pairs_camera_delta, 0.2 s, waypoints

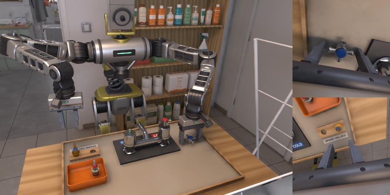R -286 100 779, -3 90 44, -96 9 -25, 36. L 193 187 923, -3 90 44, -94 12 -31, 74. Base. Camera 1437, 2 -90 -44

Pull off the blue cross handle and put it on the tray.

R: position x=+0 y=+0 z=+0 | L: position x=+0 y=+0 z=+0 rotation rx=+0.0 ry=-0.1 rz=+0.0 grip=+2 | base forward=+0 left=+0 turn_left=+0.0
